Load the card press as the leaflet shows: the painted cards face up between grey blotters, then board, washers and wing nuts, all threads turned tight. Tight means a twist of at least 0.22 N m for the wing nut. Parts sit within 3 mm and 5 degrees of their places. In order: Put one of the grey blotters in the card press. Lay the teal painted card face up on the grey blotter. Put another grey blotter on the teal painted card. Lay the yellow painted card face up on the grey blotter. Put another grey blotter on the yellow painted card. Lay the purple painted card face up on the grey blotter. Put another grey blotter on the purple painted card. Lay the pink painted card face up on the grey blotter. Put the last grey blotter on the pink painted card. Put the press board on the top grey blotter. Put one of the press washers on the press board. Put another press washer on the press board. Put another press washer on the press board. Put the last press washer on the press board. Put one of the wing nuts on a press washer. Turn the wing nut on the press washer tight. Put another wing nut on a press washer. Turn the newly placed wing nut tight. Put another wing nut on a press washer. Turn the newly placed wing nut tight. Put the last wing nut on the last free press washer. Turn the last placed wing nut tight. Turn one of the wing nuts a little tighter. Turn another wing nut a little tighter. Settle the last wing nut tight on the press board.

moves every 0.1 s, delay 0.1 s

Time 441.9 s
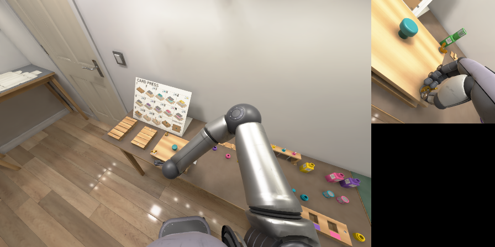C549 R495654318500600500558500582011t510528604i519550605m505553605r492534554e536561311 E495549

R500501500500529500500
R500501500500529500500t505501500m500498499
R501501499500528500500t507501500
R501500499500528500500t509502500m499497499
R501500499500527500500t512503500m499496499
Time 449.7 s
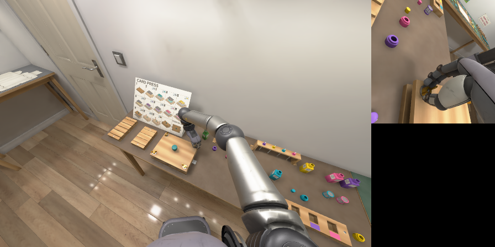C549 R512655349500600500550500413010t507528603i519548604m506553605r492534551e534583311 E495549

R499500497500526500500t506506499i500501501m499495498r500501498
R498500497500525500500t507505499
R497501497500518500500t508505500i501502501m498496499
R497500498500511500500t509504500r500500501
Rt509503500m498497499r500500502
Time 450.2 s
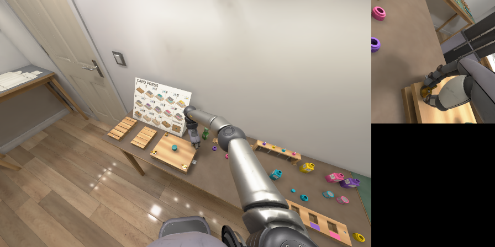C549 R512655349500600500521500402012t504527603i519549605m507553605r492535548e535585311 E495549

Rt509503500
Rt509502500i500501500r500500502
Rt509502501r500499502
R497500498500501501500t509503500r500499502
R497500498500505501500t509505500i500499500m498496499
R497500498500510501500r500501500
R497500498501514501500r500501499
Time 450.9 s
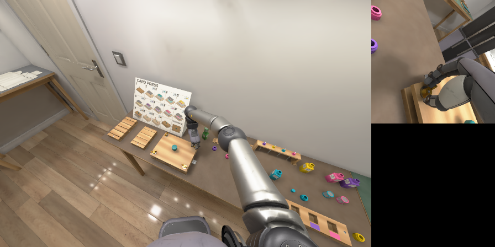C549 R512655348500600500517500401013t504526603i520551605m507553605r492534552e536585310 E495549

R497501498501516501500
Rt510504500m499497499
R496501499500508500500t510503500i500501500
Rr500499501
Rt510503501
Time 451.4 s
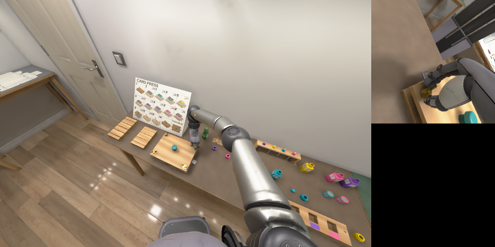C549 R512655348500600500501500400013t503526603i520550605m507553605r492535551e539585311 E495549

Rt510504500m498497499
Rt510506500i500499500m498496499
R497500499501499501500t510505500r500501499
R497500499501495501500t509503500i500501500m498498499r500501500
R496500499500490501500t509499501i500504501m498500500r500500502
R496500499500481501500t508497501i500505501m499502500r500499504
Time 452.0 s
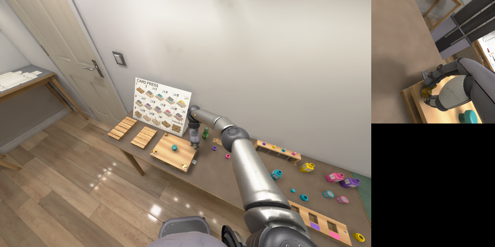C549 R512655348500600500501500400013t503527603i520550605m507553605r492535552e539585311 E495549

R496500499500471500500t509497501i500504500m499502500
R496499500501460500500t510497501m499502500
R497496500501451500500t510498501i500501500
R498487500500449500500t508498501m498501500
R498476499500451500500t505495500i500505500m498505499
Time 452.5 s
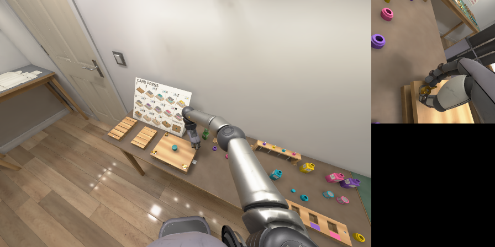C549 R512655348500600500539501408020t512523604i520555605m506556605r492534556e535584311 E495549

R495462491500464500500t500488500i500513500m499513500
R491449482500477500500t497482500i500519500m500519500
R488439473500488500500t496485500e514443498
R485433468500494500500e509436493
R486434467500497499500e504435489
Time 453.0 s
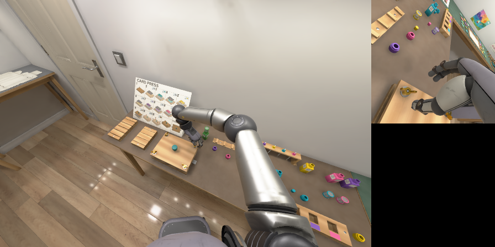C549 R509641345499600500576501435055t514506605i520573605m505573605r492534556e539570311 E495549

R486439468e499441486
R489451474499499499500e498454487
R492464481
R495478489
hold
